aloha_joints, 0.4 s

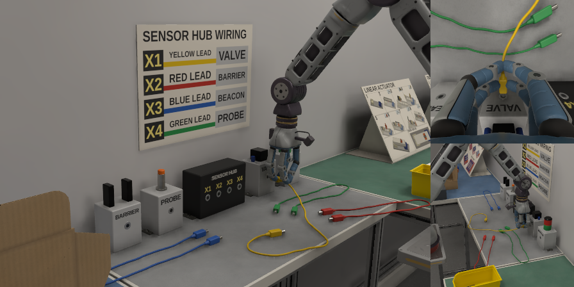R joints -3 32 110 0 37 -88, 802 32 67, 2 1 -100, -2 100 1, 0, tips 19 -2 147, 18 7 148, -18 13 146, -18 -11 145. Torso joints 424. Camera -12 1177 513, 67 -70 -24, -72 -69 1
[-0.058, 0.565, 1.917, 0.008, 0.643, -1.544, 0.00, 0.019, -0.002, 0.147, 0.018, 0.007, 0.148, -0.018, 0.013, 0.146, -0.018, -0.011, 0.145, 0.424]

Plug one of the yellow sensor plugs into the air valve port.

[-0.057, 0.579, 1.891, 0.007, 0.655, -1.544, 0.00, 0.018, 0.023, 0.131, 0.018, -0.030, 0.122, -0.018, -0.020, 0.127, -0.018, 0.021, 0.127, 0.424]
